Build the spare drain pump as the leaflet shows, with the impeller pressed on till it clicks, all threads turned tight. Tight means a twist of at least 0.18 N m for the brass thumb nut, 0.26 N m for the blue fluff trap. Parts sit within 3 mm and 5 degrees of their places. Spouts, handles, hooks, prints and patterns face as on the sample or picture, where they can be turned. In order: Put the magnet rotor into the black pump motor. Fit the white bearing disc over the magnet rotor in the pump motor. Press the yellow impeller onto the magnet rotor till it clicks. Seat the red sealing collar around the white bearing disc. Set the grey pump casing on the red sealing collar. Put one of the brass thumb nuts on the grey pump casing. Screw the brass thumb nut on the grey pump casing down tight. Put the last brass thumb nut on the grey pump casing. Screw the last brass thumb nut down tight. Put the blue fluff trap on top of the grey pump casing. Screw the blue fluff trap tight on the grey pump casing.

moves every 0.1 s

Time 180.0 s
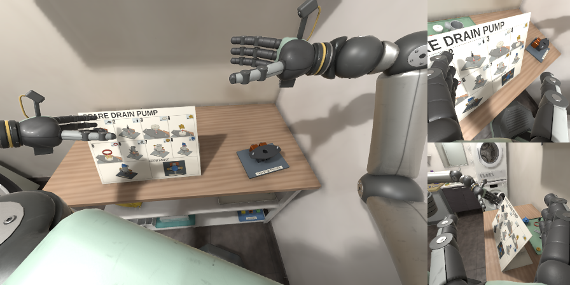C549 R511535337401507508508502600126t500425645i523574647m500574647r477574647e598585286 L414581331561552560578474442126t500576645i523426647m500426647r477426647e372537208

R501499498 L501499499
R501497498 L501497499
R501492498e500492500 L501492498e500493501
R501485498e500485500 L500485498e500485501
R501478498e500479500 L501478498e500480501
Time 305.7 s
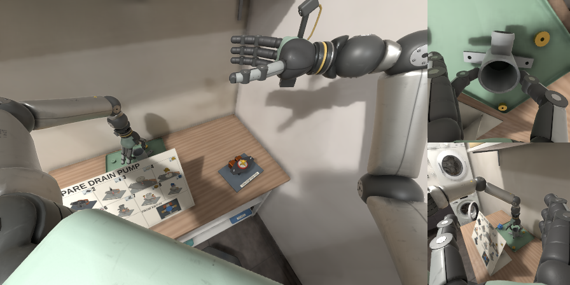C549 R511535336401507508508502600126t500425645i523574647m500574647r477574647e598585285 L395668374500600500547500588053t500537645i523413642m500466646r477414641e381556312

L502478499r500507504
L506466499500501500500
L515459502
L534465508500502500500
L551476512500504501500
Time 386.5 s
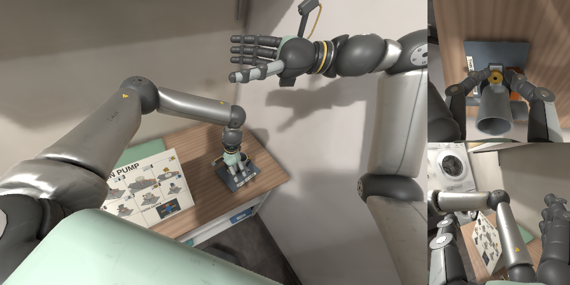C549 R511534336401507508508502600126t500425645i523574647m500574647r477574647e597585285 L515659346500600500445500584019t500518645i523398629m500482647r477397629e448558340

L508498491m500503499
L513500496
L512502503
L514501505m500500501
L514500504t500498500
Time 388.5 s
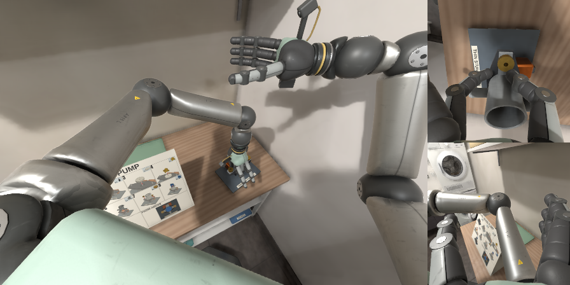C549 R511535336401507508508502600126t500425645i523574647m500574647r477574647e597585285 L523660346499600500445500584019t500520645i523398629m500483646r477397629e456559339

Lt500496499
L498499499t500496499
L493498504
L487498507
L485500502
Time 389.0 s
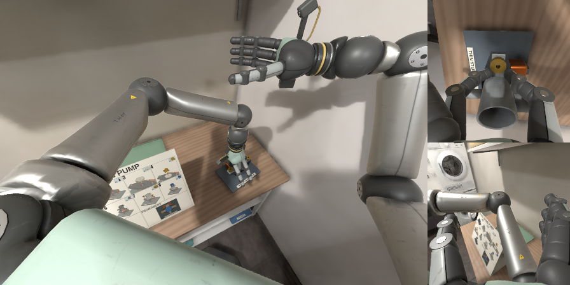C549 R511535336401507508508502600126t500425645i523574647m500574647r477574647e597585285 L519660348500600500445500584017t500517644i523398629m500482646r477397629e454558339

L487502494t500501500
L486502492m500501500
L486501493t500502500
L495499493m500503500
L508498491m500503500
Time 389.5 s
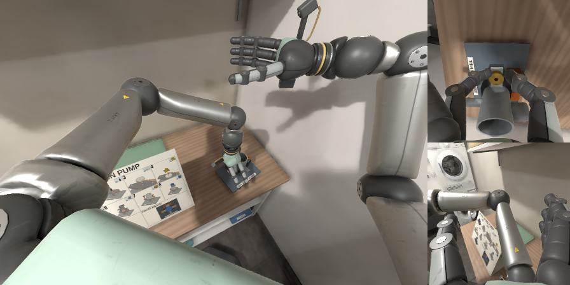C549 R511535336401507508508502600126t500425645i523574647m500574647r477574647e598585285 L515660345500600500445500584018t500518644i523398629m500482647r477397629e449559340

L513500496
L513502503m500501500
L514501505t500499500m500499500
L514500504m500499500
L504499506t500497500
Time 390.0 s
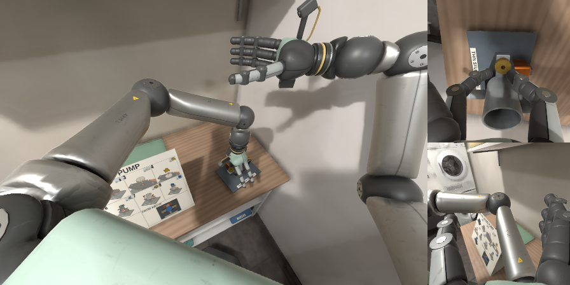C549 R511535336401507508508502600126t500425645i523574647m500574647r477574647e598585285 L522660347499600500445499584020t500520645i523398629m500483647r477397629e455559339

L492498507e494495501
L487500502
L487502494
L485502492
L485500493t500501500m500503500
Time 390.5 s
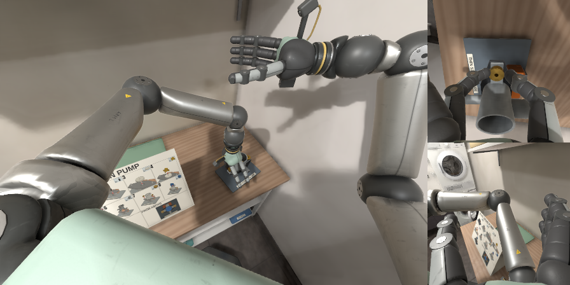C549 R511535336401507508508501600126t500425645i523574647m500574647r477574647e597585285 L516660346500600500445500584020t500518645i523398629m500480647r477397629e450558340

L495499492
L508498491m500504499
L513500496m500501499
L512502504
L514502505t500499500m500499500
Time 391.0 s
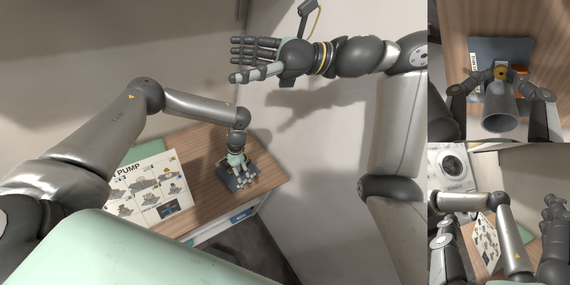C549 R511535336401507508508502600126t500425645i523574647m500574647r477574647e598585285 L519660346499600500445499583019t500521645i523398629m500484646r477397629e453558339

L513501504t500498500
L503499505499501500500t500497500
L492498507t500496500
L487500502
L486502494t500499500
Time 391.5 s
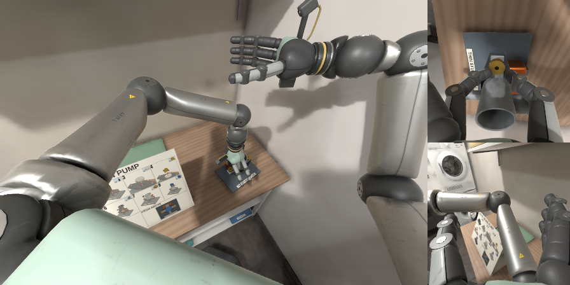C549 R511535336401507508508502600126t500425645i523574647m500574647r477574647e597585285 L519660348500600500446500584018t500518645i523398629m500482646r477397629e453558339

L485502492
L485500493t500501500m500502500
L495499492m500503500
L508498491m500503500
L513500496m500501500
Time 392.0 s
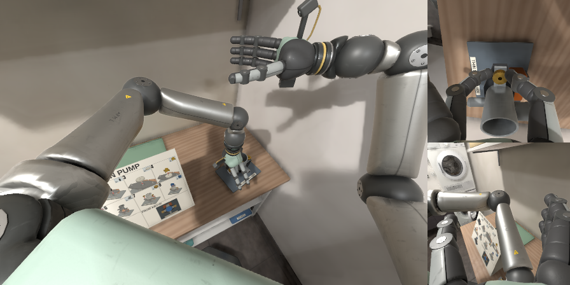C549 R511535336401507508508502600126t500425645i523574647m500574647r477574647e598585285 L517660344499600500446500584018t500519645i523398629m500483647r477397629e451558339

L512502504
L515501505
L514500504t500497499
L504499505t500496499
L492498507
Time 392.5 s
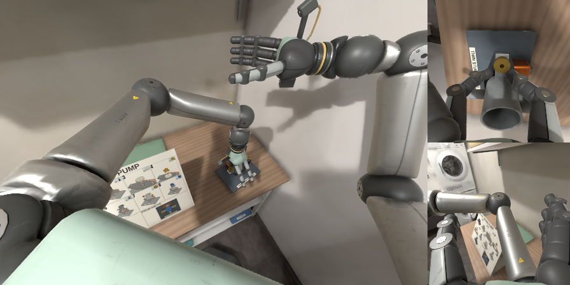C549 R511535336401507508508502600126t500425645i523574647m500574647r477574647e597585285 L521660347499600500446500584018t500519645i523398629m500483647r477397629e455559339

L487499502t500496499
L487502494t500499500
L485502492
L485501493t500501500
L495499493e498498500
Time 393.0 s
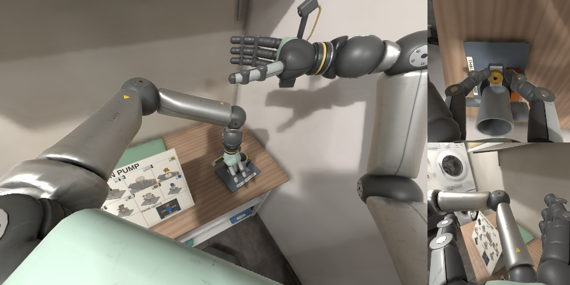C549 R511535336401507508508502600126t500425645i523574647m500574647r477574647e598585285 L515660346500600500446500584019t500518645i523398629m500482647r477397629e449559340

L507498491m500503499e509496499
L513500496m500501500e516501499
L513502503e513504498
L513502505e514503498
L514501503
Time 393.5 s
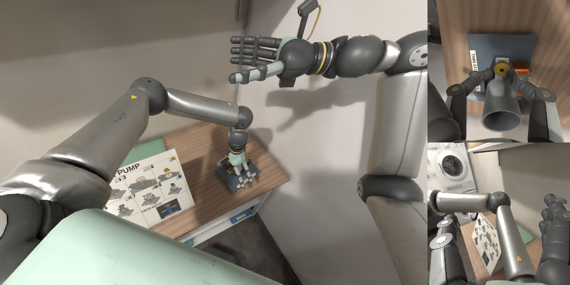C549 R511535336401507508508502600126t500425645i523574647m500574647r477574647e598585285 L521660346499600500446500584019t500520645i523398629m500483647r477397629e455558339

L510501500
Lt500498500
L500500498
hold
L498499499t500497500
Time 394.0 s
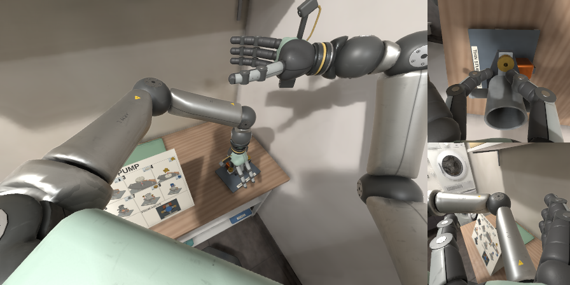C549 R511535336401507508508502600126t500425645i523574647m500574647r477574647e597585285 L523661346499600500446500584019t500520645i523398629m500483647r477397629e457558339

L493498503
L487498507
L485500502
L487502495t500501500
L486502493
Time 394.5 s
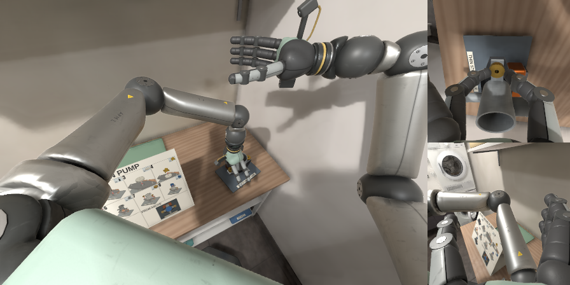C549 R511535336401507508508502600126t500425645i523574647m500574647r477574647e597585285 L518660347500600500446500584019t500517645i523398629m500481647r477397629e452558339

L486501493
L495499492m500504499
L508498491m500504499
L513500496m500501500
L512502504
